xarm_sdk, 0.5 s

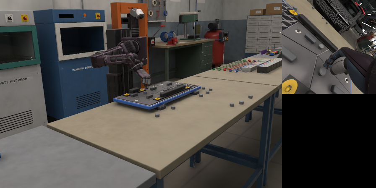R 363 -481 82, 0 0 -100, 97 -23 0, 0, tips 12 42 101, 20 41 104, 3 42 103, -8 34 50, -18 34 45. Base. Camera 1046 -1899 468, -44 86 -26, 89 45 -3
arm.set_servo_cartesian([362.6, -480.8, 81.5, -179.7, -0.2, 76.7])
arm.set_gripper_position(0)
arm.move_thumb(12.1, 41.5, 101.2)
arm.move_index(20.3, 40.8, 104.4)
arm.move_middle(2.7, 41.6, 102.9)
arm.move_ring(-8.5, 34.2, 49.6)
arm.move_little(-18.1, 33.6, 44.9)
base.move(0.0, 0.0, 0.0)

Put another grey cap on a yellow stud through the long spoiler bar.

arm.set_servo_cartesian([448.7, -419.7, 99.7, -180.0, -0.2, 88.6])
arm.set_gripper_position(413)
arm.move_thumb(12.1, 13.5, 104.2)
arm.move_index(19.9, 65.3, 105.4)
arm.move_middle(4.9, 65.3, 105.0)
arm.move_ring(-8.5, 34.2, 55.6)
arm.move_little(-18.2, 32.9, 48.5)
base.move(-0.3, 0.1, -0.1)
